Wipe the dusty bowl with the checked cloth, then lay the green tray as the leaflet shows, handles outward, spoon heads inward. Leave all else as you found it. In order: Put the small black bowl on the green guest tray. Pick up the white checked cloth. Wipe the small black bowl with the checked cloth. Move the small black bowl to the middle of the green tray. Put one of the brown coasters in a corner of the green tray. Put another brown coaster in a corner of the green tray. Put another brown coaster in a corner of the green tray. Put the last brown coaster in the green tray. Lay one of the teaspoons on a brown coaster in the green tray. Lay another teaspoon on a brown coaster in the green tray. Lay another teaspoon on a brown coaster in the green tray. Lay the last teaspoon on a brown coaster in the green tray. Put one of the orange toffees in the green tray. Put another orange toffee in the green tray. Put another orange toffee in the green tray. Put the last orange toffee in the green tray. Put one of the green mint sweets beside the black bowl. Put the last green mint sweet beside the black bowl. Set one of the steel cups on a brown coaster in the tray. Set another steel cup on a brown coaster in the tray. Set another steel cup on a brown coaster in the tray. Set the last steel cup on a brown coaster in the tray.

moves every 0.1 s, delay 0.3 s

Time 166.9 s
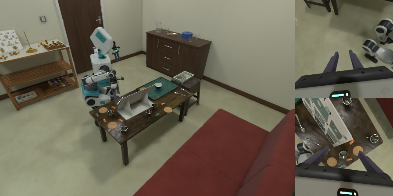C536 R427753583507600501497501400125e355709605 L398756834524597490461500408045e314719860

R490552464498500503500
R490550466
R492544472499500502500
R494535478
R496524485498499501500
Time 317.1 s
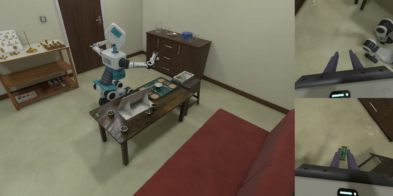C536 R533785860497592540600500508024e512735763 L391757886526597500500500400045e304718878

B504500499
B500500493
B499500484
B500500474
R500500499 L501500500 B501500464
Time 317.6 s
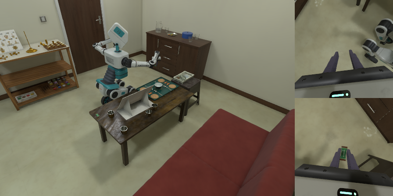C536 R537784863497592540600500507024e516735766 L396757890526597500499500400045e308718883

B501500455
R501501499 L501500500 B500500446
R501500499 B500500439
B500500433
B500500429
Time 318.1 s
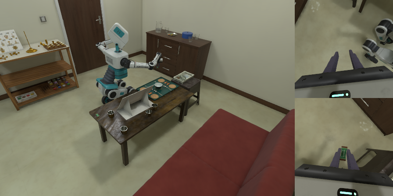C536 R548784844502592540600500495024e514735747 L411757889526597496487500401045e326718894

R500500499 B500500425
L501500500 B500500423
B500500422
B500500423
B500500425
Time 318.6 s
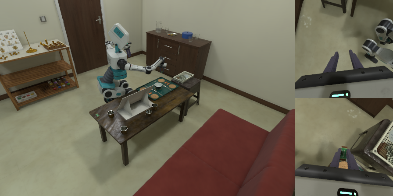C536 R561784799513591538595500468024e502735714 L442757880524597489460500408045e363718908

B500500429
B500500433
B500500440
R500500501 B500500447
L499500501 B500500455
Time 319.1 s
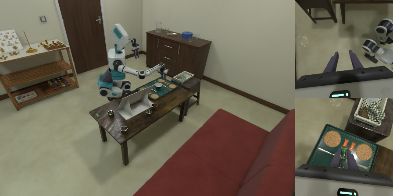C536 R562784750523591533582500442024e481735686 L470757861520597483436500423045e402718911

B500500464
B500500474
R500500501 B500500485
R501500502e501497501 L499500501
Re501495500
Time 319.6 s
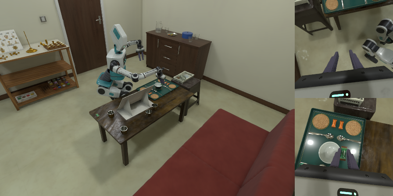C536 R555784721529591528570500429024e466735673 L485757846516597480423500436045e424718908

L500499500
hold
hold
R502503499
R510516496
